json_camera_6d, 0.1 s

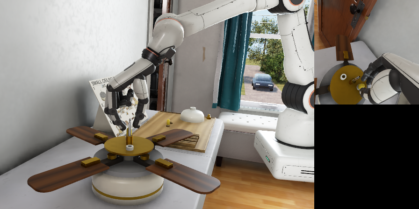R -83 54 830, 5 97 24, -99 8 -9, 18, tips 21 47 177, 33 86 178, 9 86 178, -14 57 94, -30 56 85. Base. Camera 432, 5 -97 -23
{"arm": {"position": [-0.083, 0.054, 0.830], "rotation": [0.106, 0.236, -0.966, -0.993, 0.077, -0.090], "gripper": 0.018, "thumb": [0.021, 0.047, 0.177], "index": [0.033, 0.086, 0.178], "middle": [0.009, 0.086, 0.178], "ring": [-0.014, 0.057, 0.094], "little": [-0.030, 0.056, 0.085]}, "base": [0.000, 0.000, 0.000]}

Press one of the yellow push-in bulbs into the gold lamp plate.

{"arm": {"position": [-0.085, 0.046, 0.827], "rotation": [0.106, 0.232, -0.967, -0.974, 0.221, -0.053], "gripper": 0.018, "thumb": [0.021, 0.047, 0.177], "index": [0.033, 0.086, 0.178], "middle": [0.009, 0.087, 0.178], "ring": [-0.014, 0.057, 0.093], "little": [-0.030, 0.056, 0.084]}, "base": [0.000, 0.000, 0.000]}
